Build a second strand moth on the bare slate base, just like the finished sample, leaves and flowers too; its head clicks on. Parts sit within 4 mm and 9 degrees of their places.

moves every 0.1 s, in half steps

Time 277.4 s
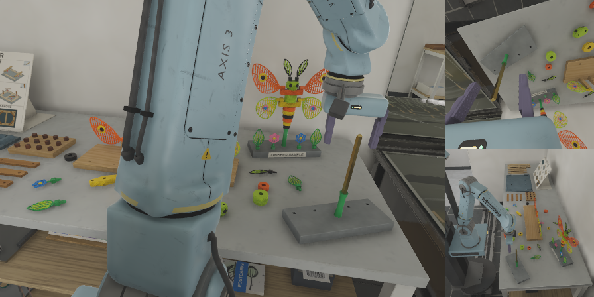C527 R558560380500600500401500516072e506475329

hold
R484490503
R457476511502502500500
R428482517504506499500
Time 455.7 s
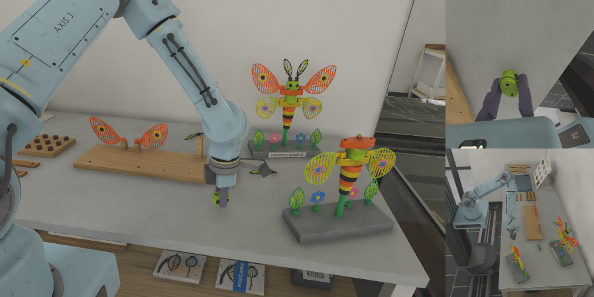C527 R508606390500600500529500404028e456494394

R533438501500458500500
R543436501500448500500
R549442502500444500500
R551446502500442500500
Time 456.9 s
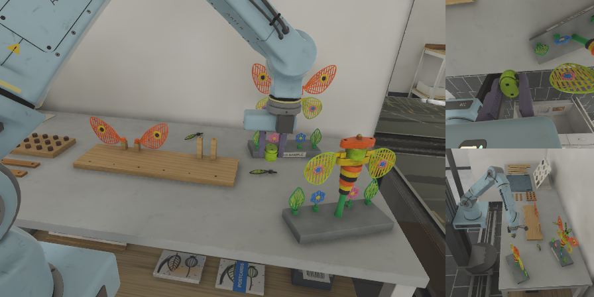C527 R537573391500600500600500504028e472477372

R541460500500440500500
R541460502500442500500
R541460502500442500500
R539460502500442500500
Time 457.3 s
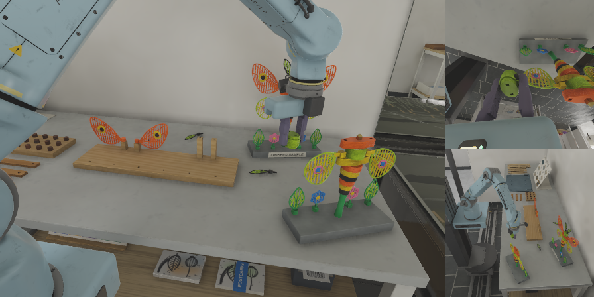C527 R545565391500600500591500542028e478475366

R541460502500442500500
R541460502500442500500
R543458501500440500500
R543458501500440500500
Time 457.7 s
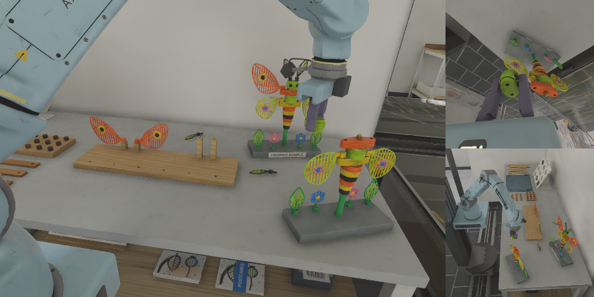C527 R556554391501600500558500581028e485476361

R545458501500442500500
R547456500500442500500
R551454502500440500500
R556462503500440500500
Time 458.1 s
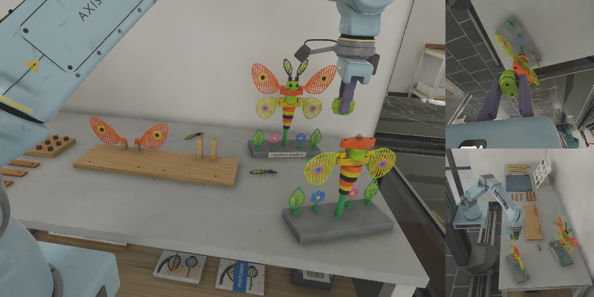C527 R566544391500600500517500599028e493479357

R553490501500446500500
R549520500500450500500
R533544501502460500500
R515552501502470500500
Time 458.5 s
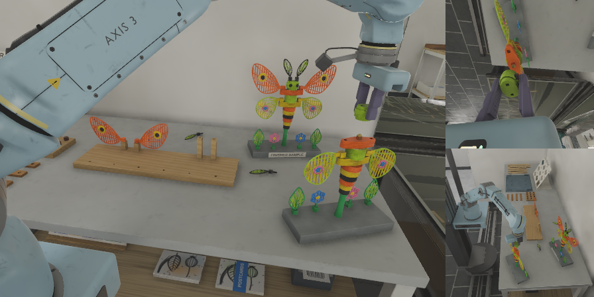C527 R575550391500600501482499598028e503488355

R504536499500484498500
R500512502
R498500500500500500500
hold
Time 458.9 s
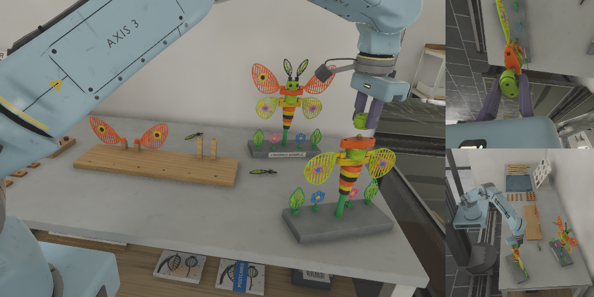C527 R575553391501600501478500597028e504489355

R500500500
R500502500
R500508500
R500514502
R500516502
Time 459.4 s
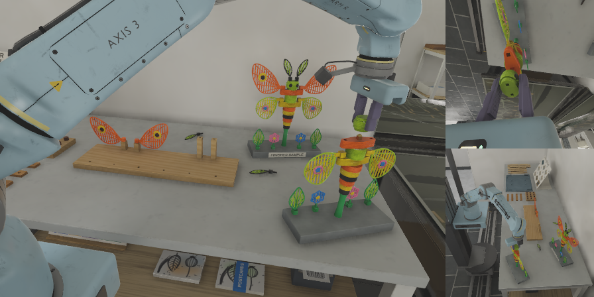C527 R576554392501600501478499597028e504489356

R500514500
R500514500
R500516500
R500518500
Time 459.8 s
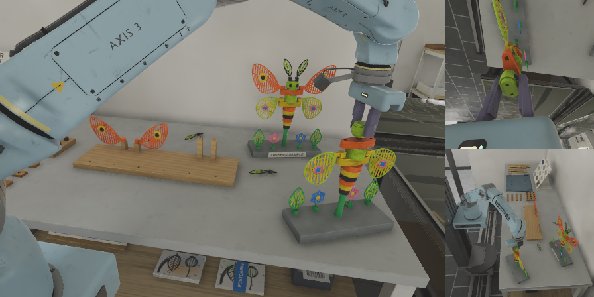C527 R575557392501600501478500598028e504490356

R500522500
R500528500500498502500
R500532500
R500532500
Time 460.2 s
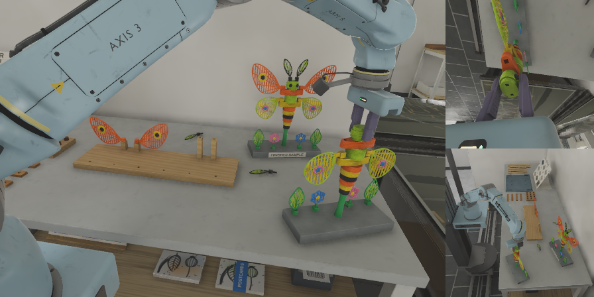C527 R575559392501600501477500597029e505491356

R500522500
R500516500
R500508500
R500506500
hold
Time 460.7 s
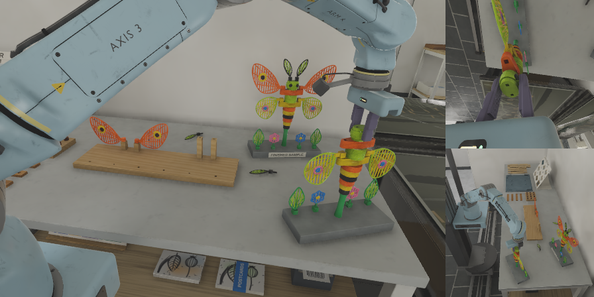C527 R575559392501600501477500597028e504491356

hold
R500504500
R500502500
R500500500
R500498500
R500496500
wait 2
R500500500
R500504500500500500510
R500504500500500500506
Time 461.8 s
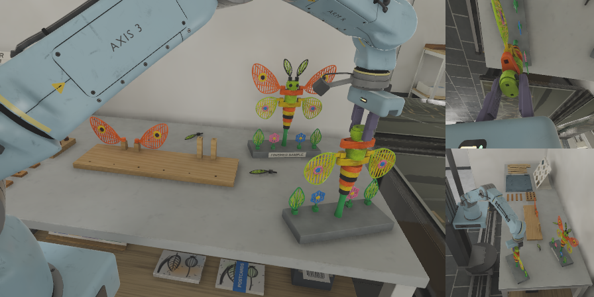C527 R575559392500600501477499597030e505491356

hold
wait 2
R500498502
R501494504
R499482504
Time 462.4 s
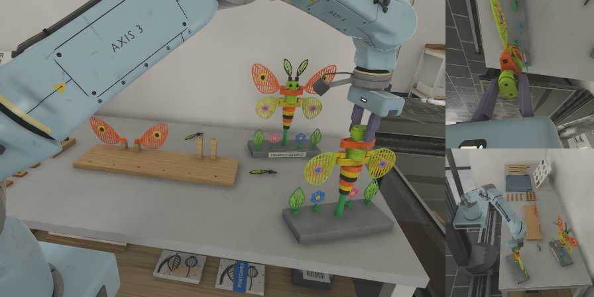C527 R576559392500600501477499597034e505491356

R498470502
R500458500
R500458500
R500472500
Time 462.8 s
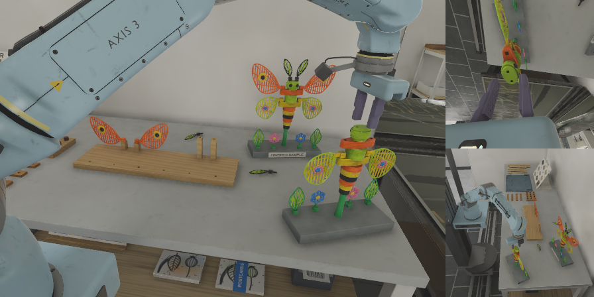C527 R575551392500600501477499597034e504489356

hold
hold
hold
R478486511
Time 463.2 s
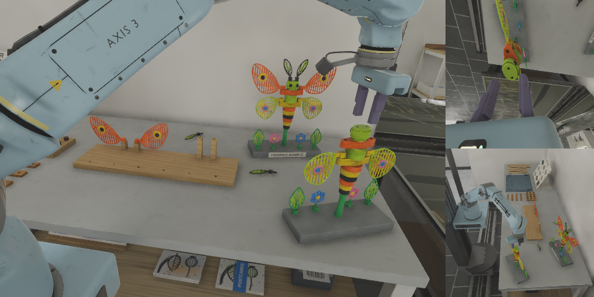C527 R575550392500600501477499597034e503489356

R452474524500502502500
R425486540500504502500
R408512548498506502485
R393528557499506504500e442462516
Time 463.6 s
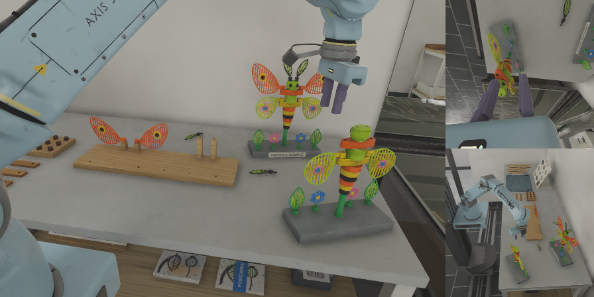C527 R557549402499600501480499598032e493481358

R387532558499508504500
R387534556499508504500
R385536558499508504500
R385534558499510506500
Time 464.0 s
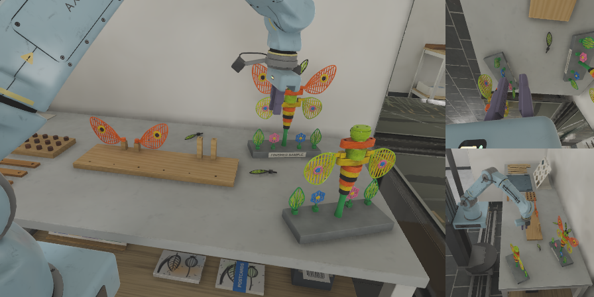C527 R532557414495600500487499599019e481475363

R387534558499510506500
R387534558499510506500
R387536558499510506500
R385536558499510506500
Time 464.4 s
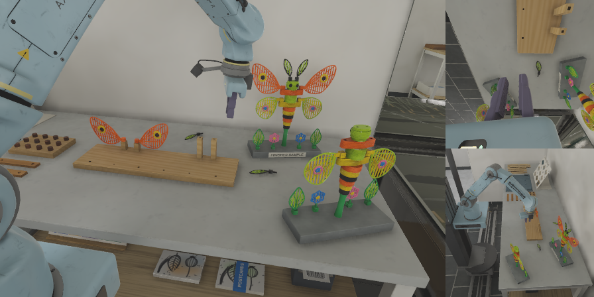C527 R507565427491600500495500600019e470474371

R385536558499510506500
R385536558501510506500
R384536559502510508500
R385534558500510508500
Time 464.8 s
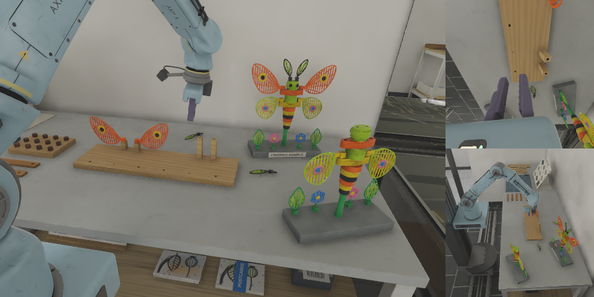C527 R482573440486599501503499600019e460477378

R385536558499510506500
R385538558501510506500
R385536558501510506500
R385534558501508506500
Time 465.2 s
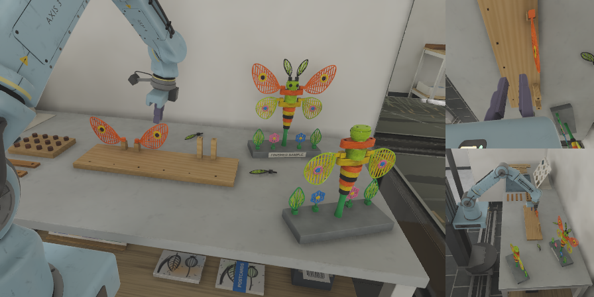C527 R459580452482598502510500600019e448483388

R387536558501508504500
R387538558501508504500
R395542554501506504500
R417546542501504504500
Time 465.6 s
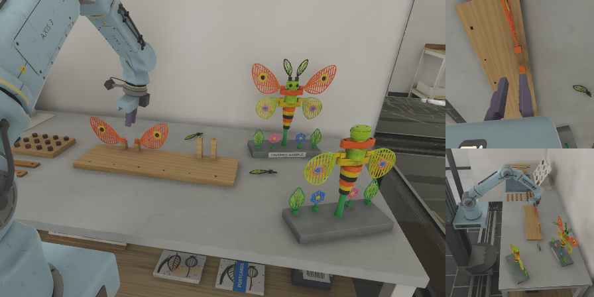C527 R432589465479598503516500599019e436493396

R443546528
R475530515
R493510506
hold
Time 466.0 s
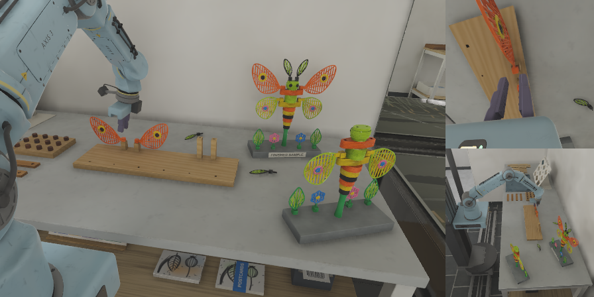C527 R427595468478598504516500599019e432499400

hold
R496522499
R491542498
R490544500e504524511
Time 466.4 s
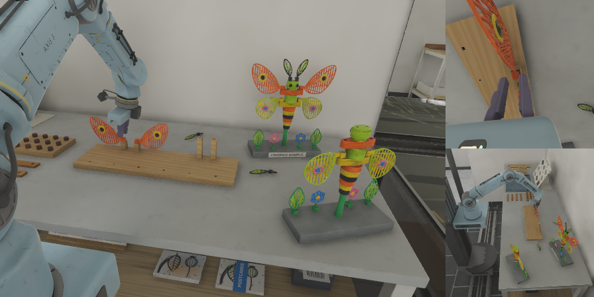C527 R426600468478598503516500599019e432502401

R494532499500500500495
R498518498
R497508495
hold
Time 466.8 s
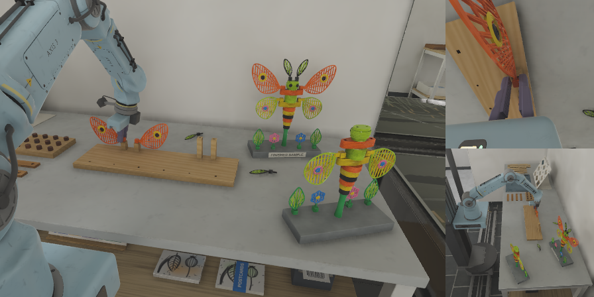C527 R425604468478598504516500599014e432504402

hold
hold
R500500500500500500495
hold
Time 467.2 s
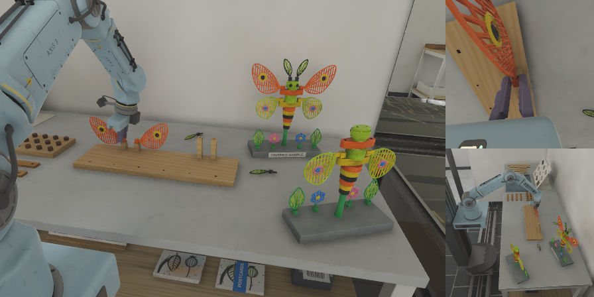C527 R425604468478598504516500599014e432504402

hold
hold
R500496500
R500490500500500500497
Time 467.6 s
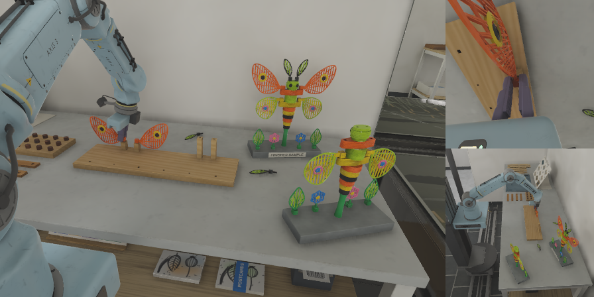C527 R425603468478598504516500599011e432504402

R500480500
R500472500
R500474500
R500486500
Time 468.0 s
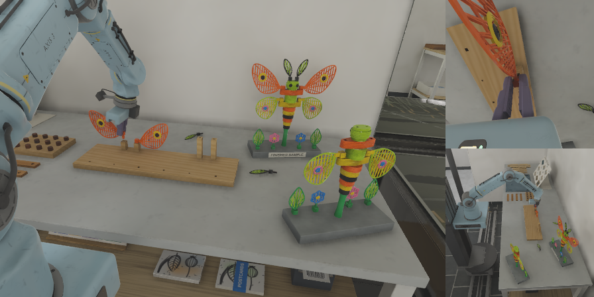C527 R425598467478598504516500599011e432501401

hold
hold
R514474491
R533450481500498500500
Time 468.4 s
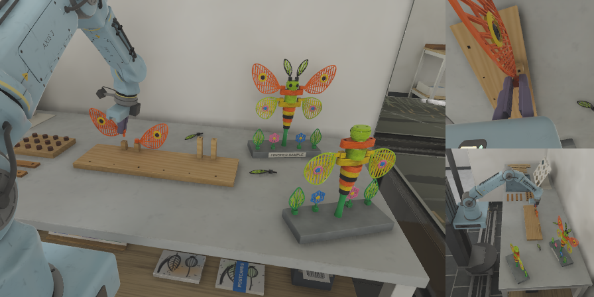C527 R426596467478598504516500599011e433499400

R562444465500496500500
R586454452500494500500
R601460444500494500500
R608464439498494502500
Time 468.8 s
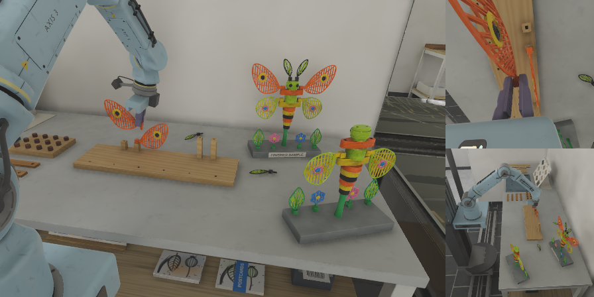C527 R446584455478597503512499599011e442487392

R608468439498492502500
R608468439500492500500
R609466436500492500500
R608468439498490500500
